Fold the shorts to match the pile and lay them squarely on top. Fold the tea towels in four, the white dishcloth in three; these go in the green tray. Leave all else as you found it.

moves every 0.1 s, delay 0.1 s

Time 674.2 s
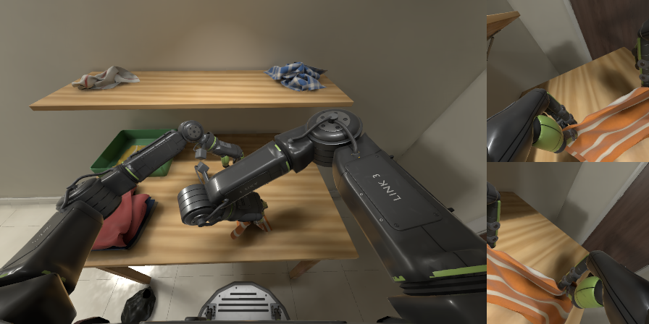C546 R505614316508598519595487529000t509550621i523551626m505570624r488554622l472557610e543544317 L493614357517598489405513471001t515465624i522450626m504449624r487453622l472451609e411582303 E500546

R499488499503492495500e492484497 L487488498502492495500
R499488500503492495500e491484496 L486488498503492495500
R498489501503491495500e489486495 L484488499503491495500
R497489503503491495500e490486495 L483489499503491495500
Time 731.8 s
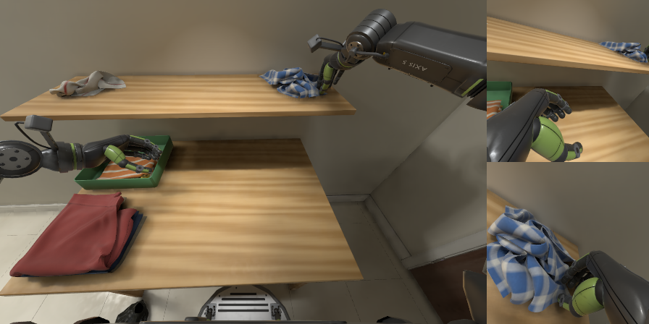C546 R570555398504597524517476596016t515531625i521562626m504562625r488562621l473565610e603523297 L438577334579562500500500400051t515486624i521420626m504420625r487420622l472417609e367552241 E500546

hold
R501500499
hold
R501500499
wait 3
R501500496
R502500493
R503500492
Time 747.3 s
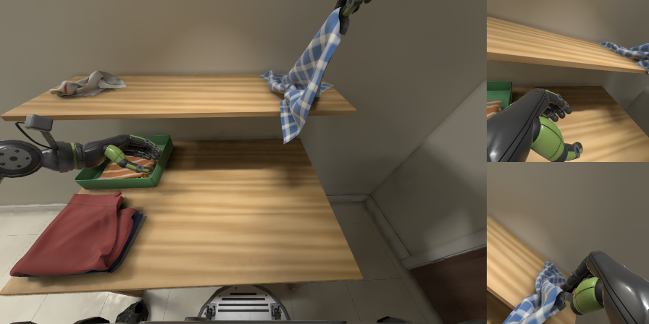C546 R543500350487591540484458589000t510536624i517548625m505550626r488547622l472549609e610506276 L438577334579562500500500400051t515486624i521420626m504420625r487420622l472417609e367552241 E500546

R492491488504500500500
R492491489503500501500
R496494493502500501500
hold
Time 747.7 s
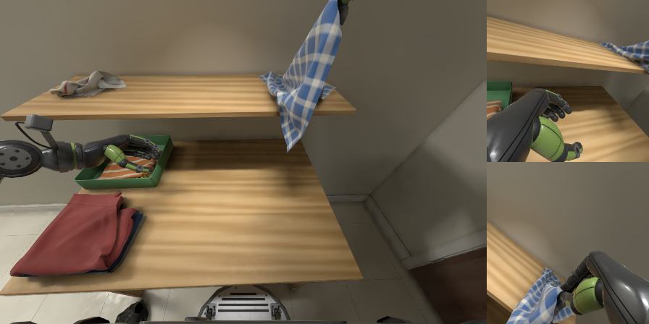C546 R539496346487588545484453587000t510536624i517548625m505550626r488547622l472549609e610504275 L438577334579562500500500400051t515486624i521420626m504420625r487420622l472417609e367552241 E500546

hold
hold
R501499499
hold
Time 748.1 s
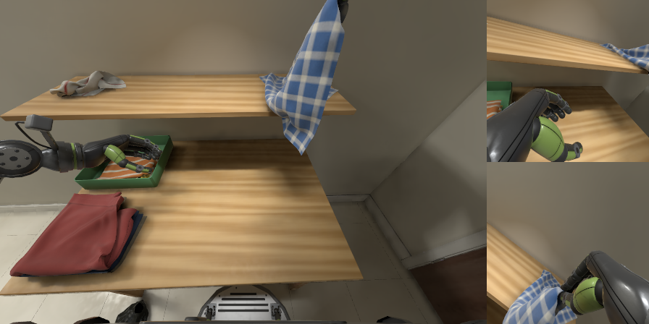C546 R539496346486588545484453587000t510536624i517548625m505550626r488547622l472549609e610504275 L438577334579562500500500400051t515486624i521420626m504420625r487420622l472417609e367552241 E500546

hold
hold
hold
hold
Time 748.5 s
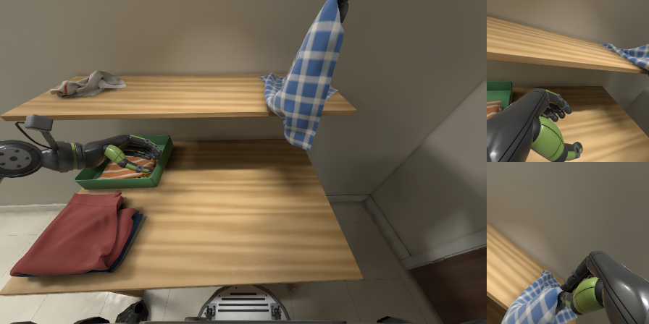C546 R539496346486588545484453587000t510536624i517548625m505550626r488547622l472549609e610504275 L438577334579562500500500400051t515486624i521420626m504420625r487420622l472417609e367552241 E500546

hold
hold
hold
hold
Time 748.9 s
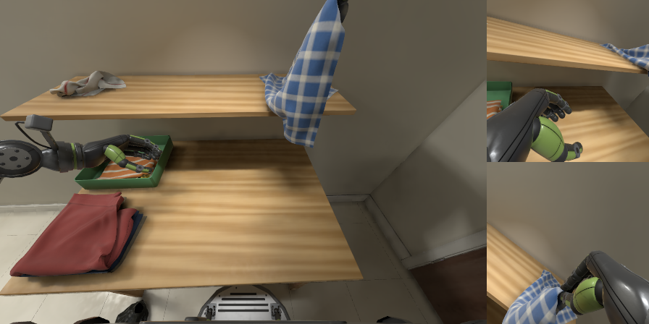C546 R539496346486588545484453587000t510536624i517548625m505550626r488547622l472549609e610504275 L438577334579562500500500400051t515486624i521420626m504420625r487420622l472417609e367552241 E500546

hold
R501499500 B499500500
R501499502 B497500500
R501499503 B496500500
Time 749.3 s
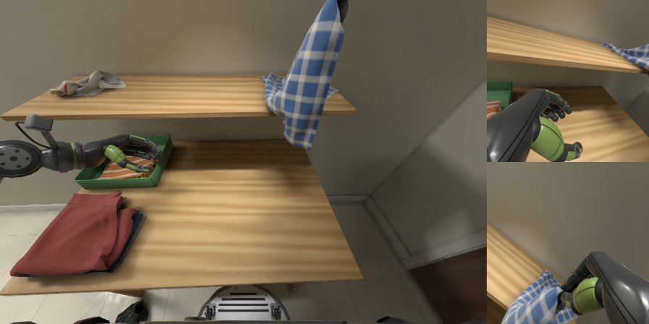C546 R539496346486588545484453587000t510536624i517548625m505550626r488547622l472549609e609504275 L438577334579562500500500400051t515486624i521420626m504420625r487420622l472417609e367552241 E500546

R502499503 B495500500
R502499504 B494500500
R501499506 B492500500
R501499507e497497501 B491500501
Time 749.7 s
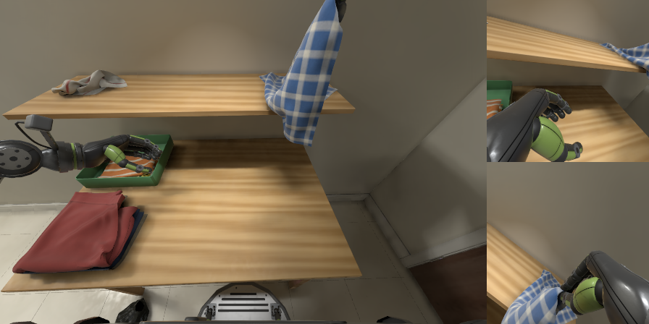C546 R539496348487588545484453587000t510536624i517548625m505550626r488547622l472549609e609504276 L438577334579562500500500400051t515486624i521420626m504420625r487420622l472417609e367552241 E500546

R501499508 B490500501
R501498509 B489500500
R501499511 B488500500
R501499512 B487500501
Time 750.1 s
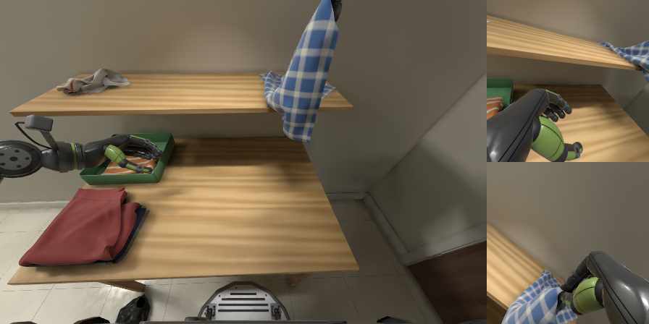C546 R539497353487588545484453587000t510536624i517548625m505550626r488547622l472549609e607504277 L438577334579562500500500400051t515486624i521420626m504420625r487420622l472417609e367552241 E500546

R501499512 B486500501
R502499512 B486500500
R502498513 B485499500
R501499514 B484499501
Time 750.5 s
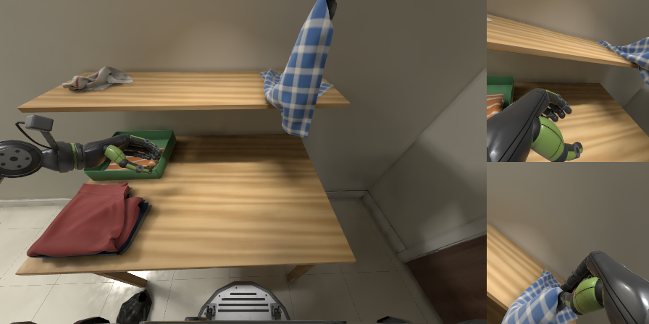C546 R539497359487588545484453587000t510536624i517548625m505550626r488547622l472549609e605504280 L438577334579562500500500400051t515486624i521420626m504420625r487420622l472417609e367552240 E500546

R502499515501501500500 B484500501
R502498514 B484500500
R501499515 B484500500
R501499515 B484500501
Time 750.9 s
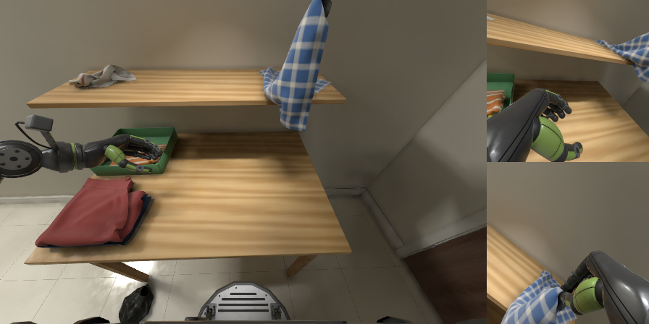C546 R540496367487588546485453587000t510536624i517548625m505550626r488547622l472549609e602504284 L438577334579562500500500400051t515486624i521420626m504420625r487420622l472417609e367552240 E500546

R501499515 B483500501
R501499515 B483500500
R502498513 B484500500
R502498514 B485500501
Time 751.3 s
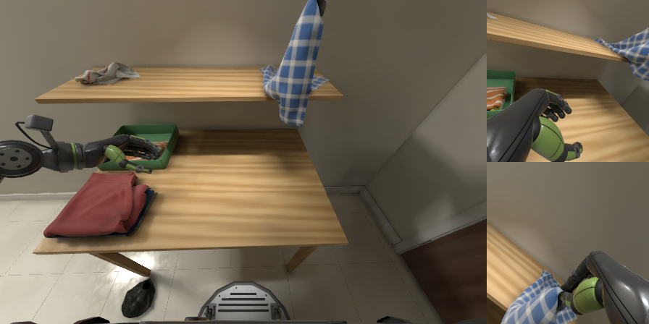C546 R539497374487588545485453587000t510536624i517548625m505550626r488547622l472549609e599504287 L438577334579562500500500400051t515486624i521420626m504420625r487420622l472417609e367552240 E500546

R502499514 B485500501
R501500514 B485500500
R501499512 B486500500
R501498510 B487499501
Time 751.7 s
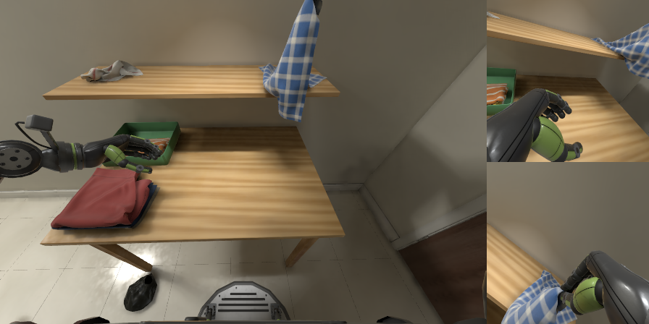C546 R540497381487588545485453587000t510536624i517548625m505550626r488547622l472549609e595505290 L438577334579562500500500400051t515486624i521420626m504420625r487420622l472417609e367552240 E500546

R502498511 B488499501
R503499510 B489500500
R502499509 B490500500
R501499508 B491500500
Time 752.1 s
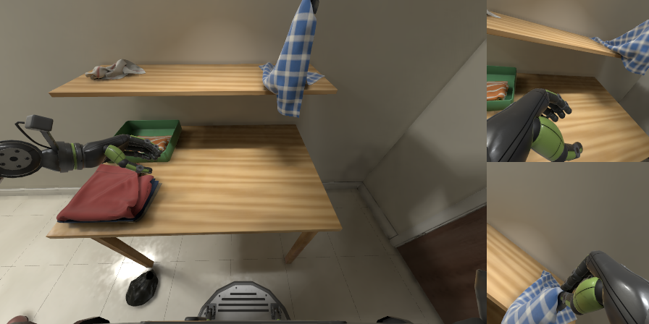C546 R540497386487588545485453587000t510536624i517548625m505550626r488547622l472549609e592505293 L438577334579562500500500400051t515486624i521420626m504420625r487420622l472417609e367552241 E500546

R501499506 B492500501
R501499505 B493500500
R501499504 B494500500
R502498503 B496500500
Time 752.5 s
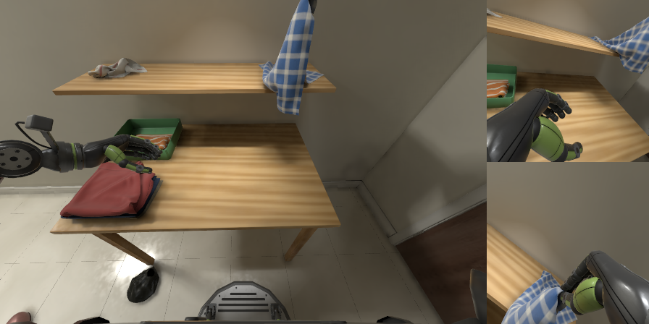C546 R540497389487588545485453587000t510536624i517548625m505550626r488547622l472549609e590505295 L438577334579562500500500400051t515486624i521420626m504420625r487420622l472417609e367552241 E500546

R502499501 B497500500
hold
R502499499
hold
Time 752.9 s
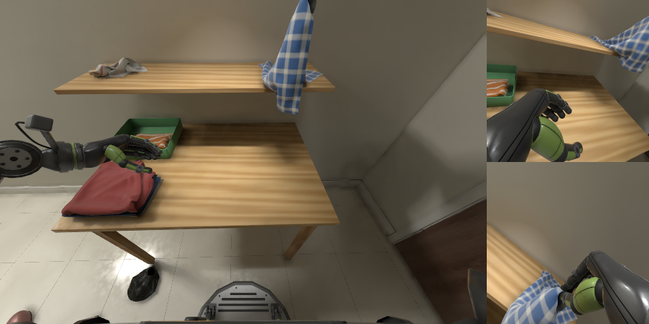C546 R540497390487588545485453587000t510536624i517548625m505550626r488547622l472549609e590505295 L438577334579562500500500400051t515486624i521420626m504420625r487420622l472417609e367552241 E500546

hold
R501498498
hold
hold
hold
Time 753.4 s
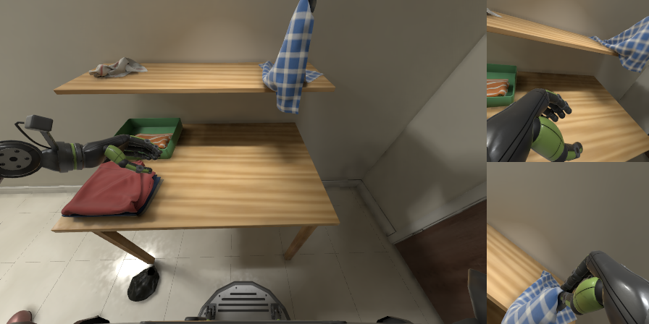C546 R540496390487588546485453587000t510536624i517548625m505550626r488547622l472549609e590505295 L438577334579562500500500400051t515486624i521420626m504420625r487420622l472417609e367552241 E500546

hold
hold
R496501496500503500500 L503501500500499498500
R491502494500506500500 L505502502500497496500
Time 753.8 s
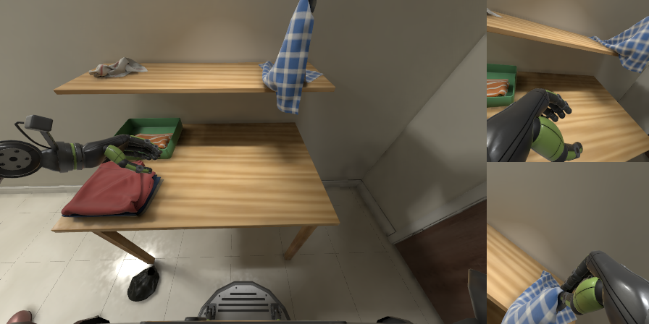C546 R540497390487588546486453587000t510536624i517548625m505550626r488547622l472549609e590505295 L438577334579562500500500400051t515486624i521420626m504420625r487420622l472417609e367552241 E500546

R488502493500507500500 L505503502501497495500
R489503493500507500500 L505503502501497495500
R489503493500507500500 L506504503501496495500
R489503493500507500500 L507504503501496495500
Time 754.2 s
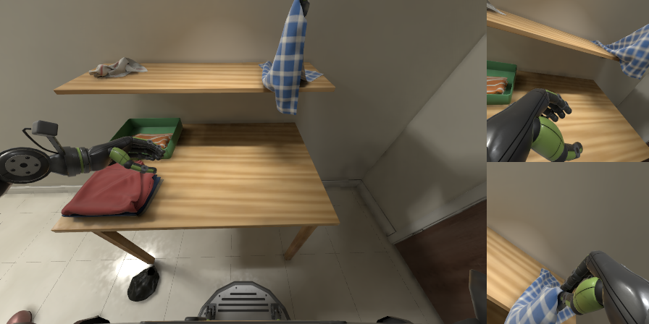C546 R535498387493588547495453588000t510536624i517548625m505550626r488547622l472549609e587502294 L440579336583555505505501400051t515486624i521420626m504420625r487420622l472417609e367552241 E500546

R488503494500508500500 L507503503500496494500
R487504494500509500500 L507503504500496494500
R486504493500509500500 L507504504501496494500
R486504493500509500500 L508505504501496494500
